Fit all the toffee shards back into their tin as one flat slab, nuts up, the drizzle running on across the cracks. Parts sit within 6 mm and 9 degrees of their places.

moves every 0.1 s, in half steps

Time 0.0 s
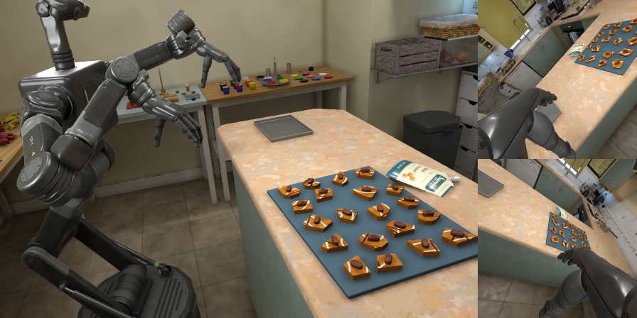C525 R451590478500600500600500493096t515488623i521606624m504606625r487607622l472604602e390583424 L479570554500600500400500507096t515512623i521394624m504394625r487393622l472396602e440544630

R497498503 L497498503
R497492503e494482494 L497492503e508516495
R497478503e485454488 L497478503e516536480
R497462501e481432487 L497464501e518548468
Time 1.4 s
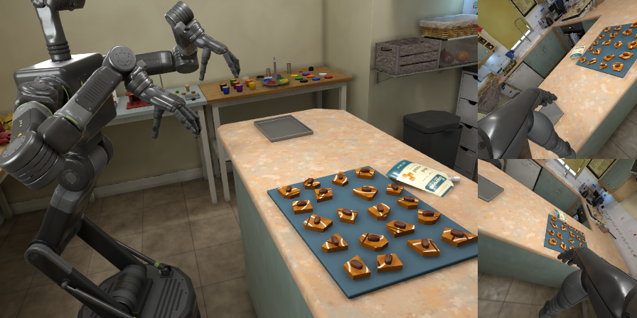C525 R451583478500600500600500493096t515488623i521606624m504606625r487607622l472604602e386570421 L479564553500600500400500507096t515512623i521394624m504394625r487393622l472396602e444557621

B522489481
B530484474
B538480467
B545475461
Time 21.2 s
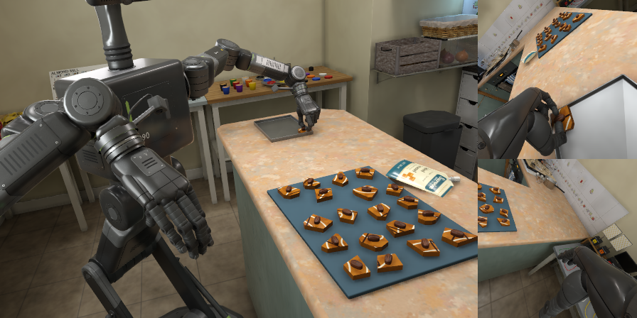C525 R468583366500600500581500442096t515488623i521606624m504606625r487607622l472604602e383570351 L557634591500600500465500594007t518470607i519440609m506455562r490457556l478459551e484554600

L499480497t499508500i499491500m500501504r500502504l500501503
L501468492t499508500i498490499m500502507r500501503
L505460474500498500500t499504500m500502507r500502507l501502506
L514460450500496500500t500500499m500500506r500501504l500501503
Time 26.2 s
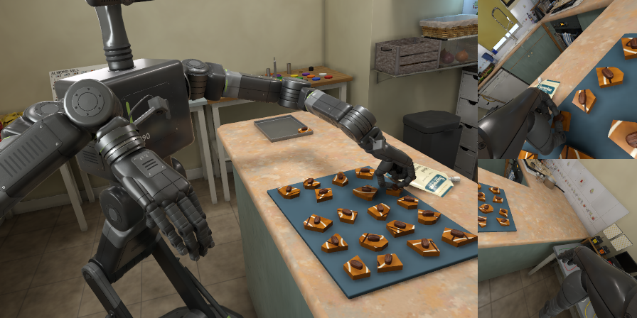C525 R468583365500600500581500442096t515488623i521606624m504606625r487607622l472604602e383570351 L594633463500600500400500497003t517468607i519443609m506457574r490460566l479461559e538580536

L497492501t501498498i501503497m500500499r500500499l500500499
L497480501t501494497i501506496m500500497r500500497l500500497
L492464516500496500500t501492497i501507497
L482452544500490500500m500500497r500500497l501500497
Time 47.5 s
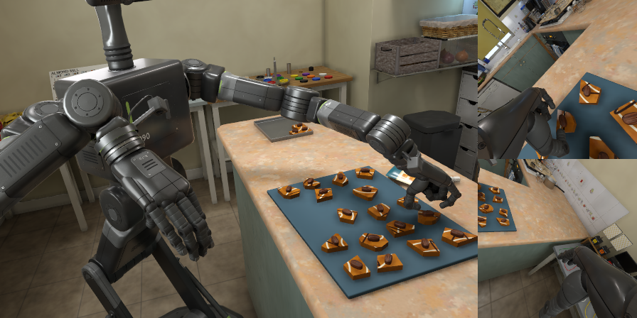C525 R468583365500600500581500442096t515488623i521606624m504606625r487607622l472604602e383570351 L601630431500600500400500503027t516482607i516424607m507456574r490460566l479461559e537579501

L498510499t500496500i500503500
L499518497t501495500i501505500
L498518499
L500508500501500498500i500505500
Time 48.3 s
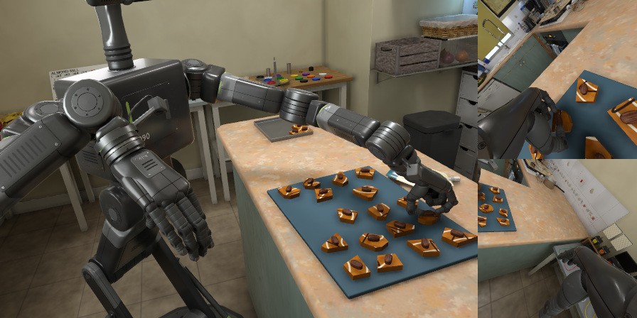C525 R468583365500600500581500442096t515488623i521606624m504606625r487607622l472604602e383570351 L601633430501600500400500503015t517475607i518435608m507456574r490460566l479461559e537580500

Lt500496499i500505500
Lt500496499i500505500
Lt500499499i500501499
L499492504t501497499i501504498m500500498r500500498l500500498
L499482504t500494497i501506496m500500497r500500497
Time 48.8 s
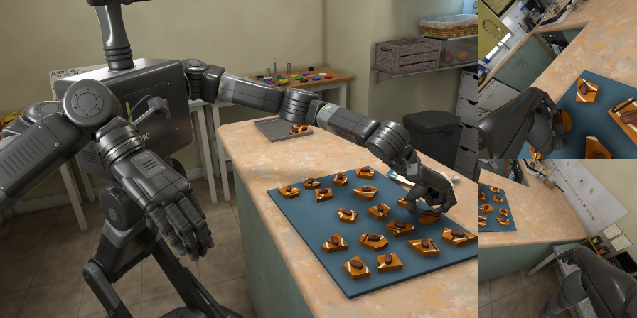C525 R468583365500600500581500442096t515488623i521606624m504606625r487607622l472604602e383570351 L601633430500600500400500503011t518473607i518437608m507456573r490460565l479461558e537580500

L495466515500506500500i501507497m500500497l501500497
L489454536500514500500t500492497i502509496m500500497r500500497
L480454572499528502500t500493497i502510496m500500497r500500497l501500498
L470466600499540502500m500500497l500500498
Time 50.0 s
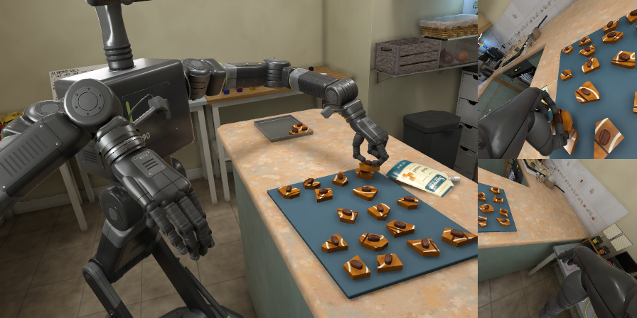C525 R468583366500600500581500442096t515488623i521606624m504606625r487607622l472604602e383570351 L582624487500600500435500576011t518472607i518437608m507455563r490459557l478459552e527570569

L452498625500556500500r500499499l500499499
L452498627500556500500
L450498626499556502500
L448498624499554502500
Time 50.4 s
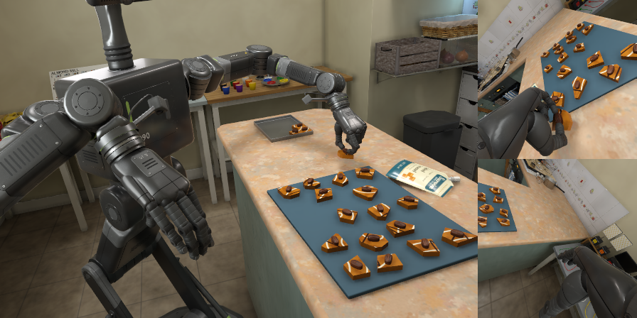C525 R468583366500600500581500442096t515488623i521606624m504606625r487607622l472604602e383570351 L573624511500600500467500594011t518472607i518437608m507455563r490458556l478458551e514560584

L448498626499556502500
L447498623499556502500
L445498621499556502500e454468528
L443498622500554500500e457478525
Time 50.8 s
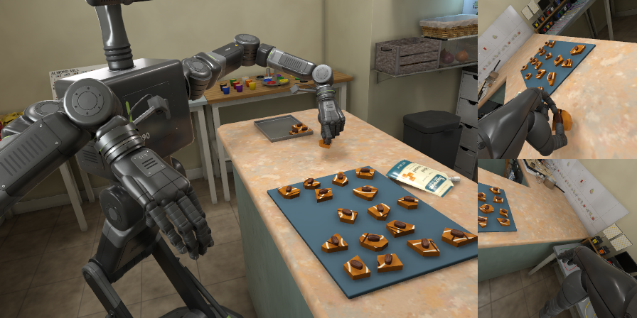C525 R468583366500600500581500442096t515488623i521606624m504606625r487607622l472604602e383570351 L562624534500600500502500600011t518472607i518437608m507455563r490458556l478458551e504551592

L442498624500554500500e460482522
L440498623499556502500e464478517
L439500620499556502500
L440500619501556503500
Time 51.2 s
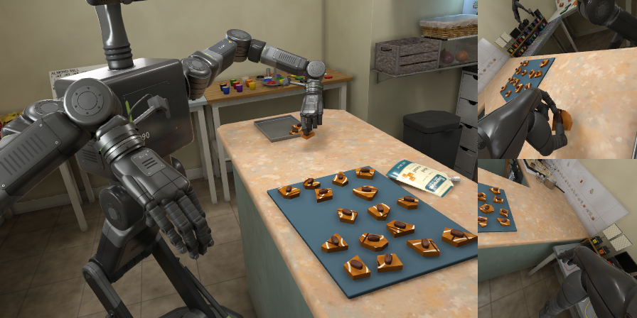C525 R468583366500600500581500442096t515488623i521606624m504606625r487607622l472604602e383570351 L550624557500600499538500593011t518472607i518437608m507455563r490458556l478458551e496546595

L440500619502554501500
L439502616502554501500
L441508608502550501500
L449512592501544503500
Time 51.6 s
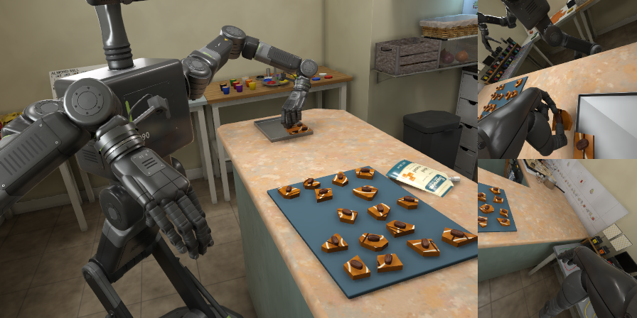C525 R468583366500600500581500442096t515488623i521606624m504606625r487607622l472604602e383570351 L539625579501600500566500575011t518472607i518437608m507455563r490458556l478458551e491543597

L463518567501532503500
L479520541502520501500
L491516518502510501500
hold
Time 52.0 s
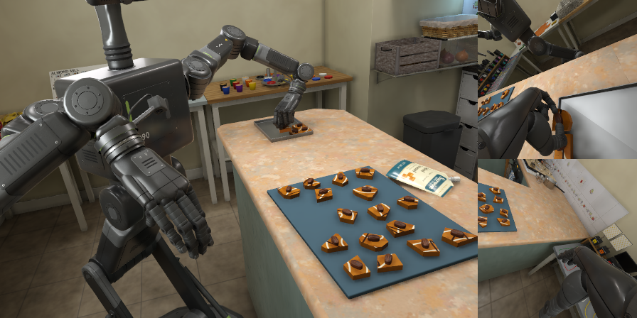C525 R468583366500600500581500442096t515488623i521606624m504606625r487607622l472604602e383570351 L535628586500600500575500566011t518472607i518437608m507455563r490458556l478458551e491543597

hold
L501498498
hold
L501500498
L503506492
L504516489
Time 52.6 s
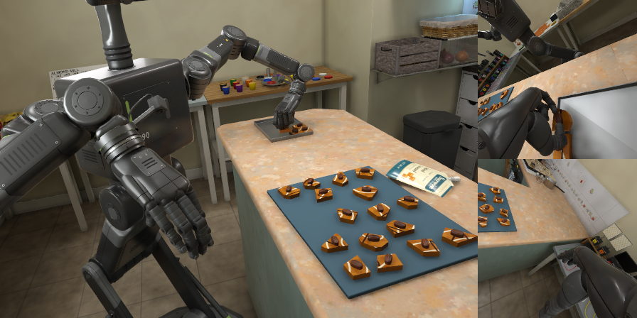C525 R468583366500600500581500442096t515488623i521606624m504606625r487607622l472604602e383570351 L535629586500600500575500566011t518472607i518437608m507455563r490458556l478458551e491543597

L504522489
L503522492501498498500
L504516495
L504512495
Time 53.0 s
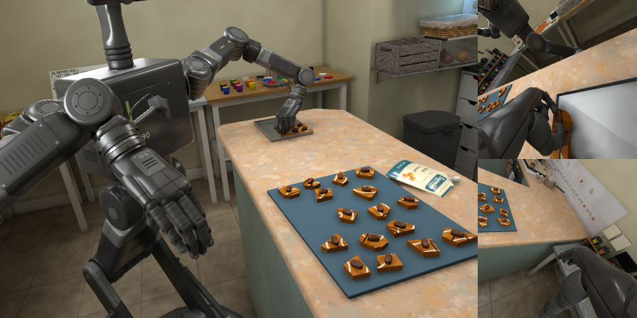C525 R468583366500600500581500442096t515488623i521606624m504606625r487607622l472604602e383570351 L536633585500600500575500566011t518472607i518437608m507455563r490458556l478458551e493545596

L503508497
L501504496
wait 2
L501502498t500497498i501505498
Lt500499500i500501500
Lt500501500i500499500
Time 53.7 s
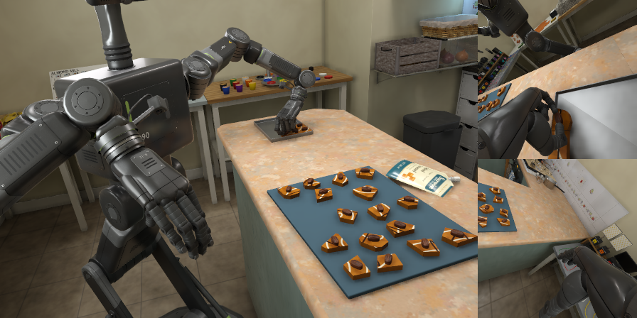C525 R468583366500600500581500442096t515488623i521606624m504606625r487607622l472604602e383570351 L536635585501600500575499566012t518472607i518436608m507455563r490458556l478458551e494545596

L501500498t500502500i500498500
L501498498t500503500i500497500
L501494496t499504501i499497500
L501482496t499506501i499495500m500501504r500500503l501502502
L502468494t499505500m500502507r500501504l500501503
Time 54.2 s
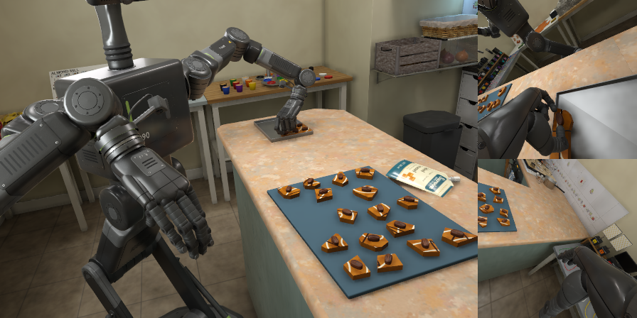C525 R468583366500600500581500442096t515488623i521606624m504606625r487607622l472604602e383570351 L536633585500600500575500566019t517478608i517431608m507456565r490458558l478459552e493545596

L511458476t500501499m500501508r500503505l501502505
L525456449500496500500t500498499m500500506r500501506l500501504
L546464415500494500500i500500499m500499504
L561476390500490500500r500499503l500500502
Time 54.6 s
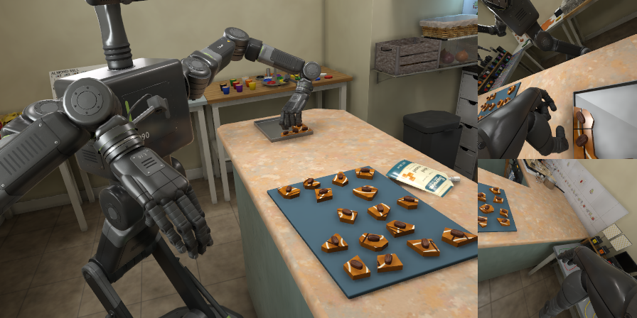C525 R468583366500600500581500442096t515488623i521606624m504606625r487607622l472604602e383570351 L542626574501600500573499568019t517477607i517430608m507456573r490460564l478460557e494545596

L567488373499490502500m499500502r500500502
L568494367499488502500l500500502
L565498364500488500500m500500501
L561498363501488498500
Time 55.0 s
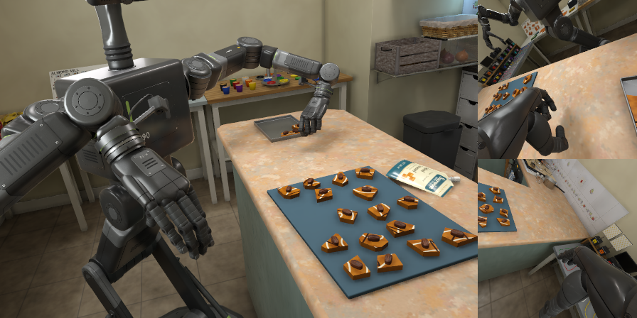C525 R468583366500600500581500442096t515488623i521606624m504606625r487607622l472604602e383570351 L555625549500600500567500574018t517477607i517430607m506456574r490460566l478460559e506553591

L554498364501488498500l501501501
L551498361498488499500
L547498360498488499500
L543498358498490499500
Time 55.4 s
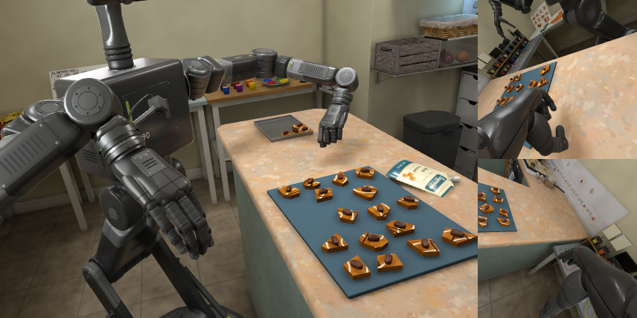C525 R468583366500600500581500442096t515488623i521606624m504606625r487607622l472604602e383570351 L565625523500600500562500579018t517477607i517430607m506456574r490460566l479461560e518562580

L536498355500490500500
L532498354500488500500e560530418
L526498352501488498500
L522498357499488497500
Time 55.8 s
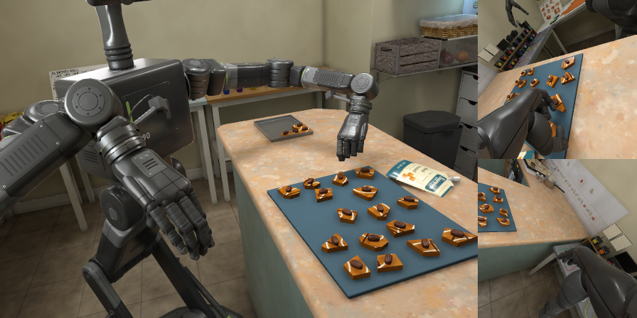C525 R468583366500600500581500442096t515488623i521606624m504606625r487607622l472604602e383570351 L572625495499600501556500583018t517477607i517430607m506456574r490460566l479461560e530569565

L518500358499490497500
L515502359498490499500
L512508374500490500500
L507516398500492500500
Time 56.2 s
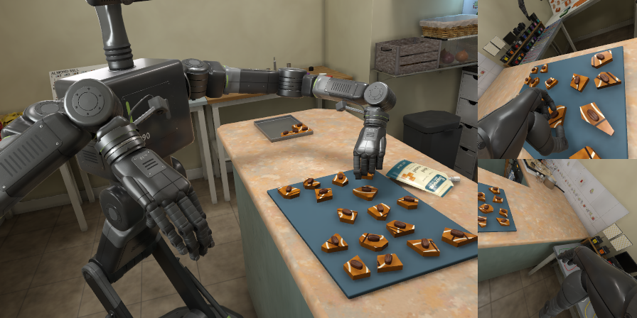C525 R468583365500600500581500442096t515488623i521606624m504606625r487607622l472604602e383570351 L575627469499600500550500587018t517477607i517430607m506456574r490460566l479461560e538574546

L506520438499494497500
L501522468
L498514493
hold
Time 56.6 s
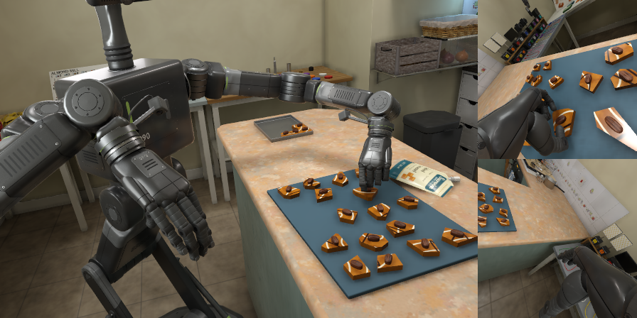C525 R468583366500600500581500442096t515488623i521606624m504606625r487607622l472604602e383570351 L575630463500600500548500588018t517477607i517430607m506456574r490460566l479461560e539576539

L499498502500500500500
hold
hold
L499510497t500495500i500505501
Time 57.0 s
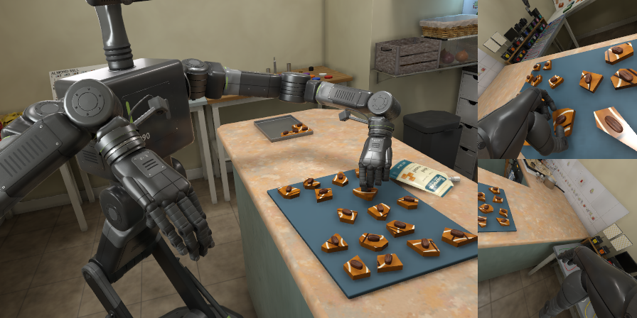C525 R468583365500600500581500442096t515488623i521606624m504606625r487607622l472604602e383570351 L575630463500600500548500588018t517476607i517430607m506456574r490460566l479461560e539576539

L499520496
L499520497t501496500i501505500
L500508500t501498500i501506500
Li501506500
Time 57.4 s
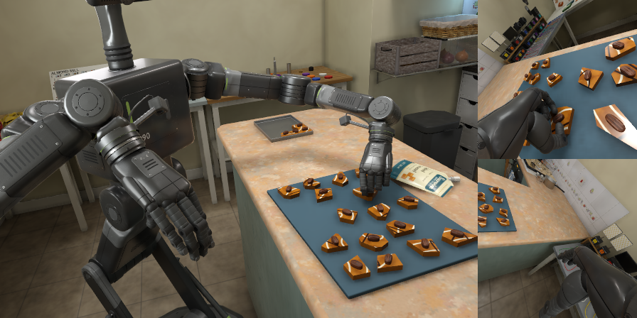C525 R468583365500600500581500442096t515488623i521606624m504606625r487607622l472604602e383570351 L576634462500600500548500588009t518471607i518437608m506456574r490460566l479461560e539578537

Lt500498500i500505500
Lt500497500i501506500
Lt500496500i501506500
Lt500496500i501506500
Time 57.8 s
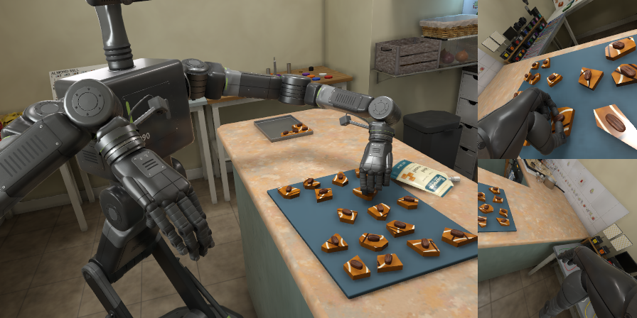C525 R468583366500600500581500442096t515488623i521606624m504606625r487607622l472604602e383570351 L576633462500600500548500588004t518469607i519443609m506456574r490460566l479461560e539578537

Lt500499498i500502498
Lt500496497i500504496m500500498r500500498l500499498
L497492501t501493496i501507495m500500497r500500497l501500497
L497480501m500500497r500500497l501500497e503486503
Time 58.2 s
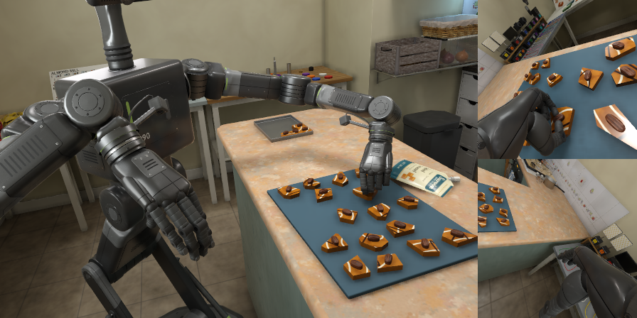C525 R468583366500600500581500442096t515488623i521606624m504606625r487607622l472604602e383570351 L576633462500600500548500588003t518467607i518443608m507456572r490460564l479461557e539578537

L495464515500496500500t501493496i502509495m500500497r500500497l501500497
L490454539500490500500t500493496m500500497r500500497
L481454576500482500500m500500497r500500497l500500498
L473464609500474500500m500500497r500500497l500500498
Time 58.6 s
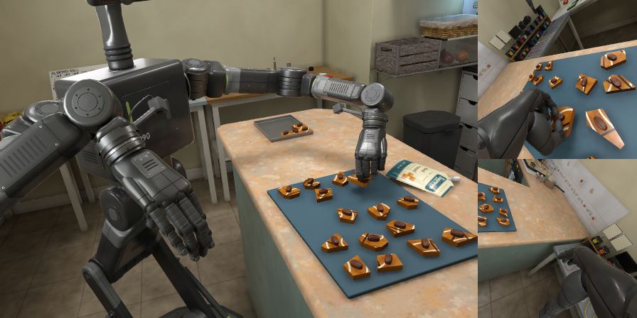C525 R468583365500600500581500442096t515488623i521606624m504606625r487607622l472604602e383570351 L573625471500600500541500591002t518467607i519443608m507456568r490460560l479461555e537573547

L468480633500468500500
L466490641500466500500m500500497r500499498l500499498
L465496643500466500500
L464498640500466500500m500500497r500499498
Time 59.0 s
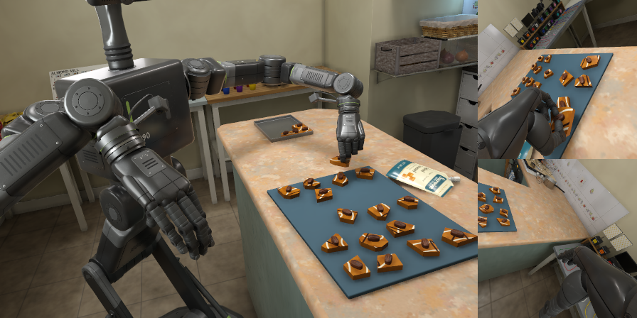C525 R468583366500600500581500442096t515488623i521606624m504606625r487607622l472604602e383570351 L567624498501600500520500598002t518467607i519443608m507456565r490459558l479460552e524567573

L464498640499466502500
L464498638499466502500m500499498r499499499l500499499
L466498639499466502500e401428573
L466498641502464501500e399438561
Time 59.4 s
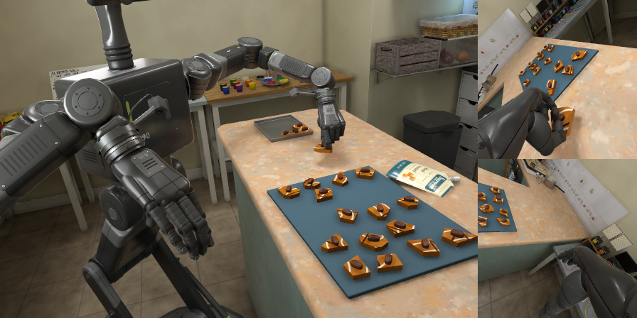C525 R468583366500600500581500442096t515488623i521606624m504606625r487607622l472604602e383570351 L560624525500600500497500600003t518467607i519443608m507455563r490459557l478459551e506553590

L466498641502464501500r500498499l500499499e401446549
L466498639500466500500e405448538
L466500639500466500500e409454528
L466498639500466500500
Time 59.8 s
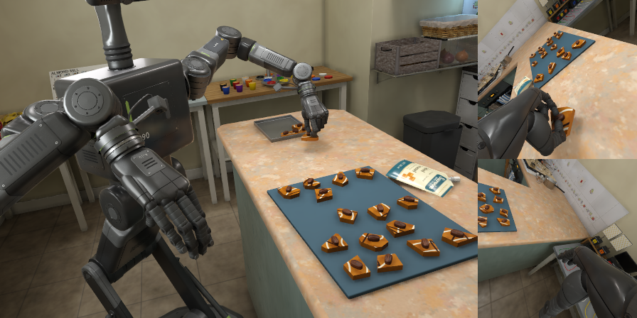C525 R468583366500600500581500442096t515488623i521606624m504606625r487607622l472604602e383570351 L554624552500600500474501596003t518467607i519443608m507455563r490457556l478458551e487543598

L466498639502466501500
L468496640502466501500
L467500637502466501500e427504514
L467502637500466500500e427520514
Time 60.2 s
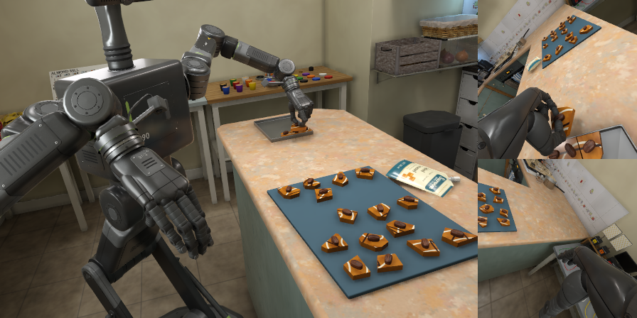C525 R468583366500600500581500442096t515488623i521606624m504606625r487607622l472604602e383570351 L547624579500600500452500588003t518467607i519443608m507455563r490457556l478458551e472541601

L470506623500468500500e438540513
L475512608501472503500e452536508
L483516577501480503500e477526504
L490520545502488501500
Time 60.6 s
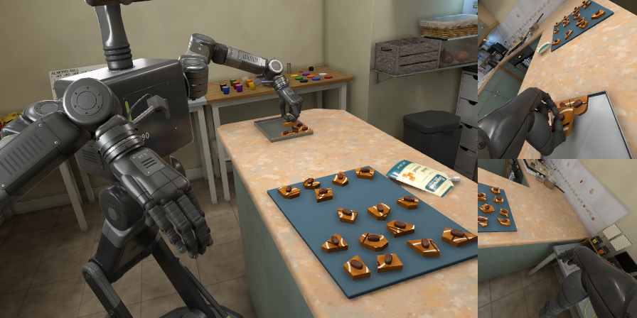C525 R468583366500600500581500442096t515488623i521606624m504606625r487607622l472604602e383570351 L542627599500600499438500579003t518467607i519443608m507455563r490457556l478458551e462547603

L496514518
L499508504
hold
hold
hold
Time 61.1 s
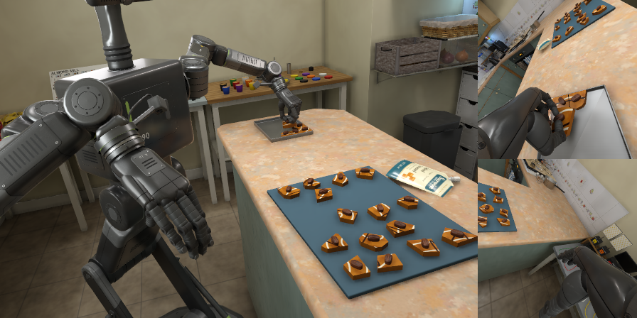C525 R468583366500600500581500442096t515488623i521606624m504606625r487607622l472604602e383570351 L542629600500600500437500578003t518467607i519443608m507455563r490457556l478458551e462548603

hold
L501496496
L503496492
hold
hold
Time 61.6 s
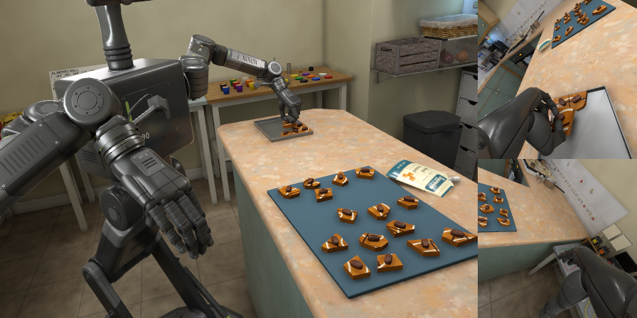C525 R468583366500600500581500442096t515488623i521606624m504606625r487607622l472604602e383570351 L542628600500600500437500578003t518467607i519443608m507455563r490457556l478458551e462548603

hold
L501508496500498500500
L501516496
L504522495
L503520497
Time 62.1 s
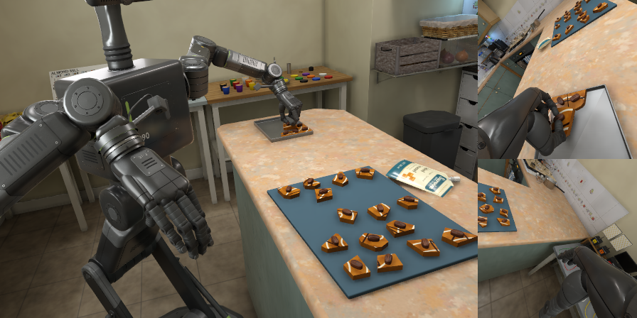C525 R468583366500600500581500442096t515488623i521606624m504606625r487607622l472604602e383570351 L542631599500600500437500577003t518467607i519443608m507455563r490457556l478458551e463550604

L504518495
L506512494
L506508494
L504504495
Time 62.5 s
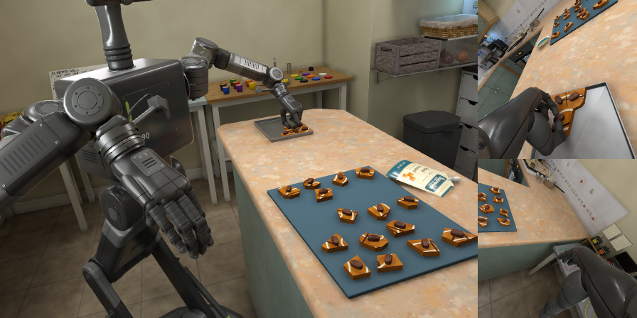C525 R468583366500600500581500442096t515488623i521606624m504606625r487607622l472604602e383570351 L543634599500600500437500577003t518467607i519443608m507455563r490457556l478458551e464551604

hold
hold
L499498497
hold
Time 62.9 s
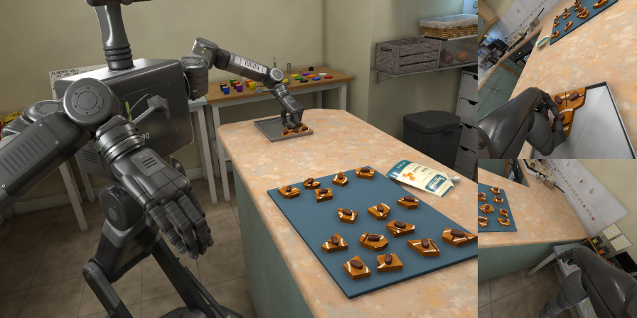C525 R468583366500600500581500442096t515488623i521606624m504606625r487607622l472604602e383570351 L543635599500600500437500577003t518467607i519443608m507455563r490457556l478458551e464552604

hold
hold
L501500498t501495497i501507496
Lt500498499i500503499
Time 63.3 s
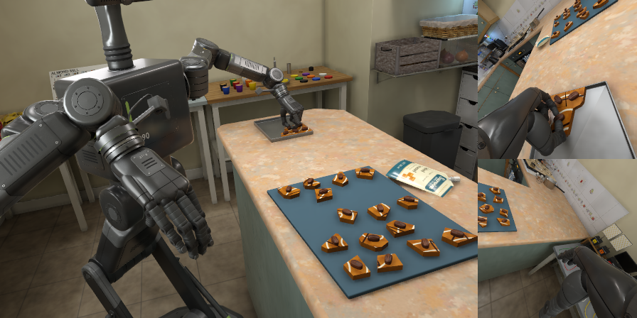C525 R468583366500600500581500442096t515488623i521606624m504606625r487607622l472604602e383570351 L543635599500600500437500577003t518467607i519443608m507455563r490457556l478458551e464552604

Lt500501500i500499500
L501498496t500502500
L501496496t500503500i500498500
L501492496t500503500i500497500
L501480498t499506501i499493500m500500502r500501501l500501501
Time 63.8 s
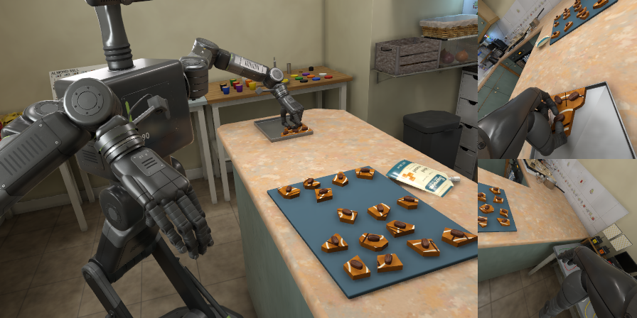C525 R468583366500600500581500442096t515488623i521606624m504606625r487607622l472604602e383570351 L543635599500600500437500577007t518470607i519440609m507455563r490457556l478458551e464551604

L502468494500498500500t499509501i499489499m500501506r500501502
L515458476500496500500t499505500i498491499r500502506l501502505
L534454448500494500500t500501499m500500506r500501504l501501503
L557462414500492500500t500499499i499499500m500500506r500501507l501501506e539464493
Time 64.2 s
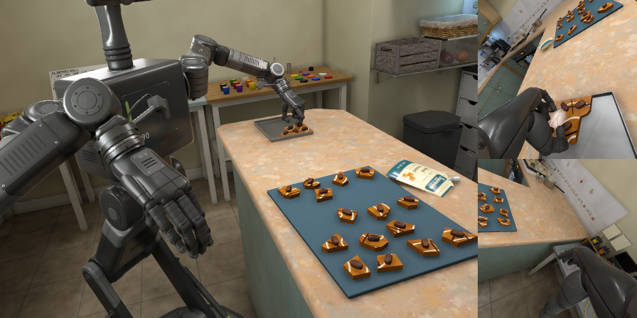C525 R468583366500600500581500442096t515488623i521606624m504606625r487607622l472604602e383570351 L546628595500600500435500576019t517477607i517430608m507456569r490459561l478460555e464548603

L573476388500490500500
L580490374500488500500l500501504
L581494370500488500500r500500502
L578496369500488500500
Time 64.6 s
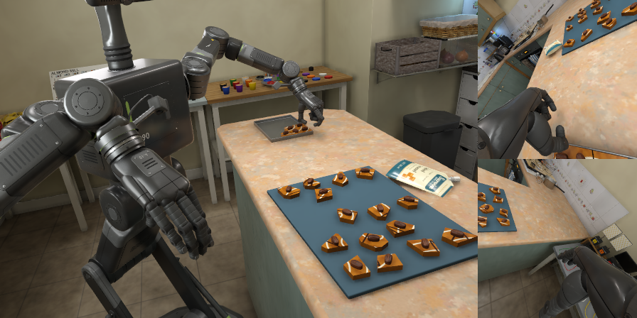C525 R468583366500600500581500442096t515488623i521606624m504606625r487607622l472604602e383570351 L561625573500600500430500571018t517476607i517430608m507456574r490459566l478461559e478542601

L576498368500486500500
L573498365500486500500
L570498361500486500500
L564498359499486497500
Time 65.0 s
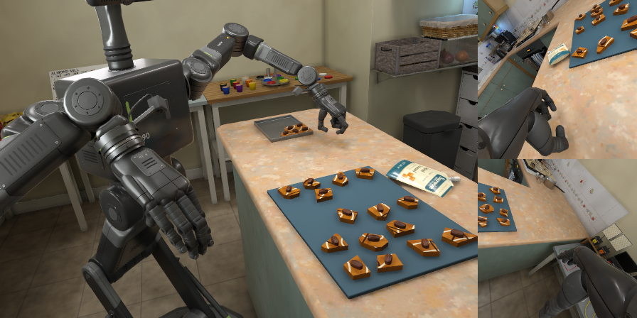C525 R468583366500600500581500442096t515488623i521606624m504606625r487607622l472604602e383570351 L575625548499600501424499565018t517476607i517430608m507456574r490459566l478461559e496541594

L561498356499486497500
L554496358499486497500
L551496355500484500500
L544496356501484498500
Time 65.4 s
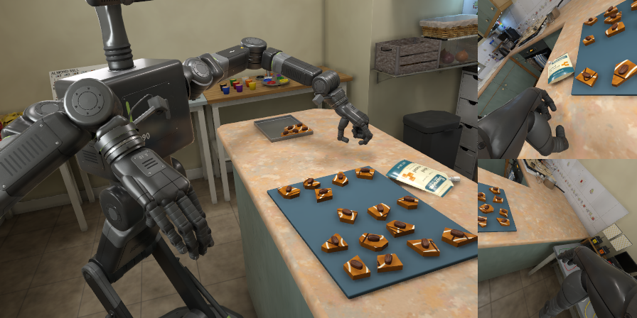C525 R468583366500600500581500442096t515488623i521606624m504606625r487607622l472604602e383570351 L585625521499600500419499558018t517476607i517430608m507456574r490459566l478461559e511556587

L539496352501486498500
L531496352501486498500
L523496349501486498500e568582389
L515498348501486498500
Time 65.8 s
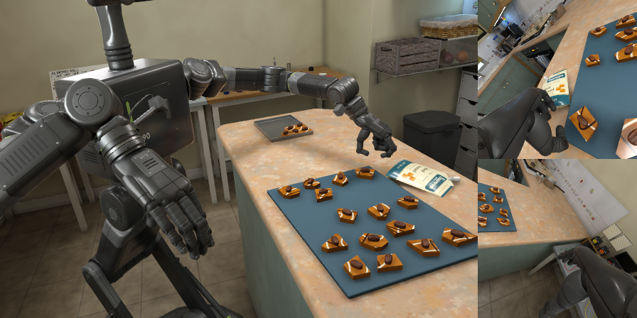C525 R468583366500600500581500442096t515488623i521606624m504606625r487607622l472604602e383570351 L592625492499600500413499550018t517476607i517430608m507456574r490459566l478461559e525577569

L509498346501486498500
L502498348500486500500
L498498348500488500500
L493498350501488498500
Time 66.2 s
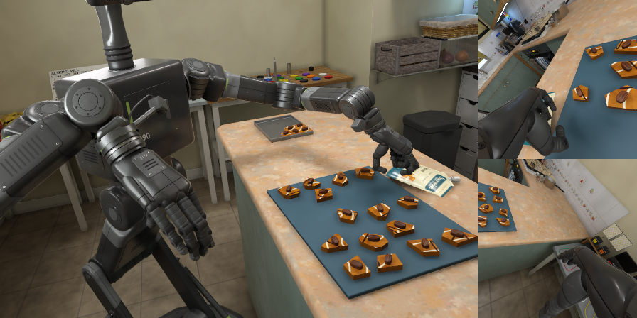C525 R468583366500600500581500442096t515488623i521606624m504606625r487607622l472604602e383570351 L594625463499600500409499542018t517476607i517430608m507456574r490459566l478461559e535586543

L488498351499488497500e518510358
L483496349499486497500e509500354
L480496350498486499500
L478500351500488500500
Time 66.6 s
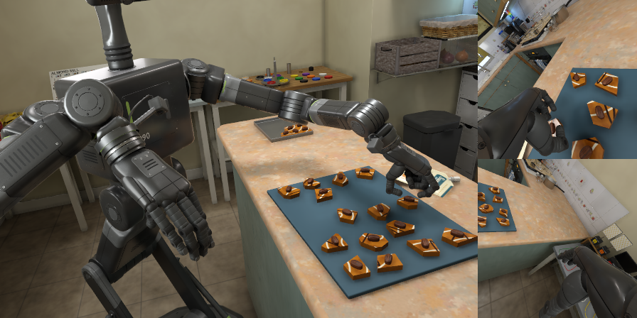C525 R468583365500600500581500442096t515488623i521606624m504606625r487607622l472604602e383570351 L591625434499600500406499534018t517476607i517430608m507456574r490459566l478461559e537587515

L478502356501488498500
L478508373501490498500
L481514395499492497500
L490520435498494499500
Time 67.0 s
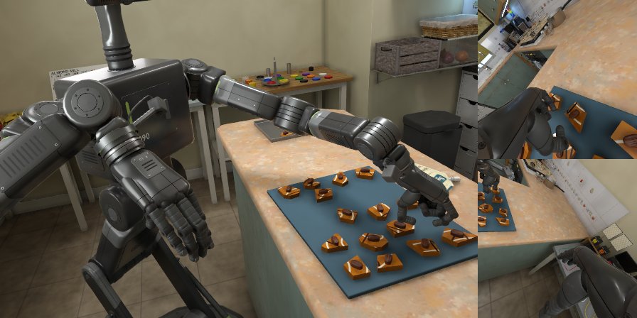C525 R468583365500600500581500442096t515488623i521606624m504606625r487607622l472604602e383570351 L588627409499600501404499527018t517476607i517430608m507456574r490459566l478461559e531583488

L493522466
L498516493
hold
hold
